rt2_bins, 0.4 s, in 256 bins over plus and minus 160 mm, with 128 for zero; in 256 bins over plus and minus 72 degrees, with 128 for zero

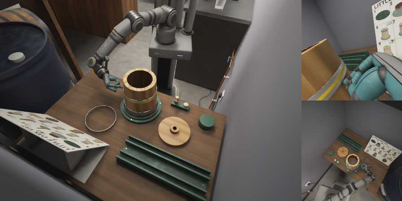R 540 -197 925, 6 95 -31, 100 -7 0, 0, tips 18 37 68, 14 40 104, 5 37 63. Base. Camera 1113 24 1557, -62 -7 -78, -13 99 2

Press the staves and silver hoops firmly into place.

0 100 112 145 105 105 122 255 128 128 128 129 124 128 128 128 128 128 128 128
